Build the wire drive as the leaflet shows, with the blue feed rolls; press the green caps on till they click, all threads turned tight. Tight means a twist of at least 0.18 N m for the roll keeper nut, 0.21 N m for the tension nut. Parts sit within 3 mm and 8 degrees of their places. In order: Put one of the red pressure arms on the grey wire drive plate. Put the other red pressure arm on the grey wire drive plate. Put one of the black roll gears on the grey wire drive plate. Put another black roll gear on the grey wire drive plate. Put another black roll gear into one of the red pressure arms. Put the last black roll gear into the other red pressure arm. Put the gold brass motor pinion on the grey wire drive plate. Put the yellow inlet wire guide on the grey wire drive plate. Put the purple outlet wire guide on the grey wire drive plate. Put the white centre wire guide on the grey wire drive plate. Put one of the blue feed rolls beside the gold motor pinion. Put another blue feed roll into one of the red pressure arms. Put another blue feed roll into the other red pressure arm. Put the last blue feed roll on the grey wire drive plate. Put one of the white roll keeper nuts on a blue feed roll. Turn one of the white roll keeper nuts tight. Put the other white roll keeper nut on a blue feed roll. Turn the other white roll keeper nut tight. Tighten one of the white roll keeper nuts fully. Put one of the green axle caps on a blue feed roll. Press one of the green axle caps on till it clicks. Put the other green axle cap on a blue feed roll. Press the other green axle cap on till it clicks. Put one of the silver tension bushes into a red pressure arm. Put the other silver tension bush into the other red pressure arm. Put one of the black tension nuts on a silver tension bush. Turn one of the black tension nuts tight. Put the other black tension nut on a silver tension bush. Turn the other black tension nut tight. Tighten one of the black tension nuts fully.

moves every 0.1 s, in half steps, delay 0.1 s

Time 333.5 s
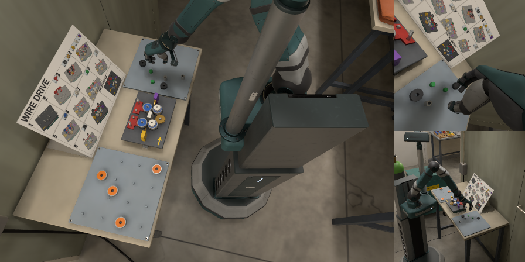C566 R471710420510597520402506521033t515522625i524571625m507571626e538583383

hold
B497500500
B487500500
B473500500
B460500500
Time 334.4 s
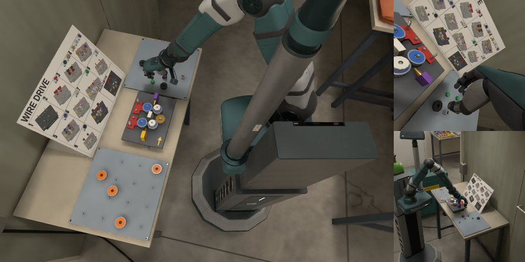C566 R471710398510597520402506521033t515522625i524571625m507571626e538583361

B445500500
B453500500
B464500500
B477500500
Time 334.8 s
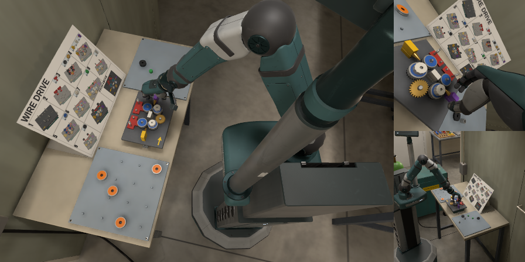C566 R472710373510597520402506521033t515522625i524571625m507571626e539583337

B491500500
hold
hold
hold
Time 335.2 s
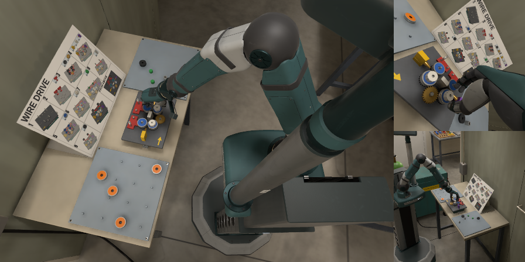C566 R472710368510597520402506521033t515522625i524571625m507571626e539583331

hold
R500516497
R499530496500498500500
R496530495
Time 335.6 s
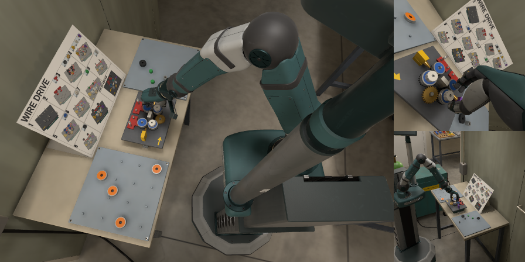C566 R472711368510597520402506521033t515522625i524571625m507571626e538584331

R498522497
R500510500
hold
Rt500506500i500496501m500494500
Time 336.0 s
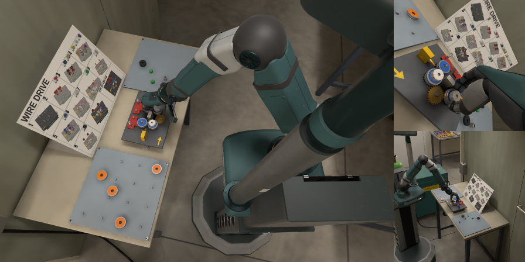C566 R472716367510597520402506520033t515522625i524570625m507571626e535587332

hold
Rt500506500i500495500m500494500
Rt500505500i500493500m500494500
Rt500500499i500493500m500494500
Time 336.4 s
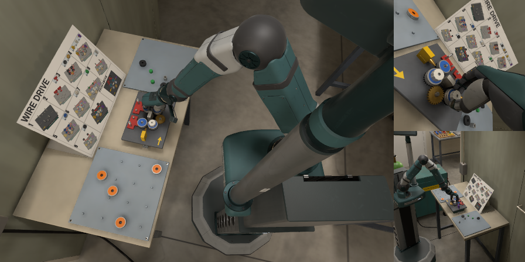C566 R472716367510597520402506520024t515527625i524566626m507566626e535587333

Ri500493499m500499499
Rt501514496i498494497m499494497
Rt502527491i497489495m499489494
Rt504536486i497483493m499484492
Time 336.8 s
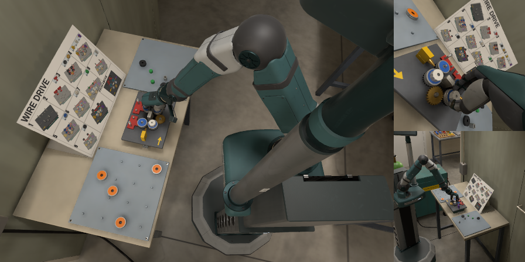C566 R471716367510597520402506520021t515527624i525563626m507563625e535587333

R502500503493512501500t504533487i497481493
R501500504485524504500
R501500504481530505500
R502500506482530506500t506533486
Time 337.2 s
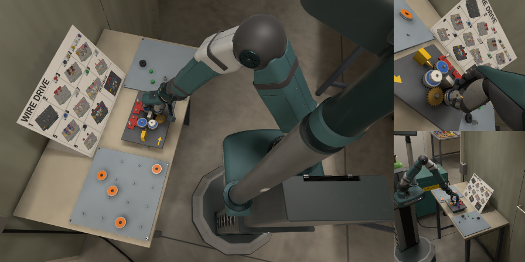C566 R471716367510599514404505528018t514529624i525563626m507562625e535587333

R505500506482530506500i497484494
R505500506483532508500i497489496m498483493
R505502506483532511500
R505500506483532511500
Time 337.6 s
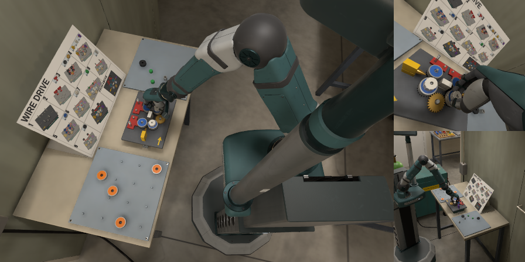C566 R471716367506600498413506549016t514530624i524559624m507563625e535587334

R505502506485530510500
R505502506486530511500i498487495m500482492
R508502507484530512500
R508502507487528513500
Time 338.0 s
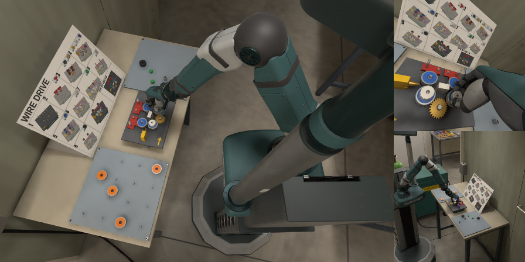C566 R471716367495599487426505567016t514531624i523559625m506564625e536587335

R505502503491518507500
R505502503
hold
hold
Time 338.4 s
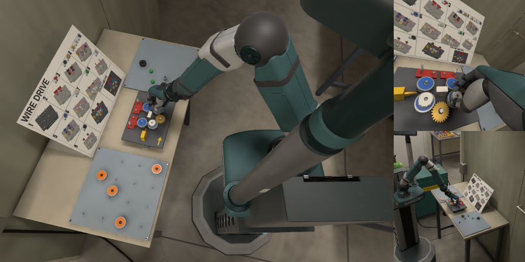C566 R471716367487597482435505576016t513531624i524559625m508564625e536587335

hold
Rt506525491i498491497m498486495
Rt502509498i499497499m499495499
Rt500499500i500501500m500501500
Rt500497500i500503500m500503500
Rt500496500i500505500m500505500
Rt501493500i500510500m500509501
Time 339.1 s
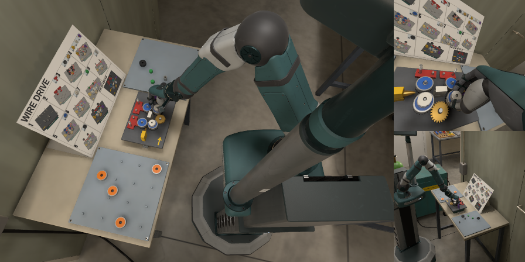C566 R472716368487597482435506576021t513527624i525562625m507566624e536587335

Rt502494500i499510500m499510501
Rt502497500i499507500m499509501
Ri499501500m499499500
Ri500499500m500496500
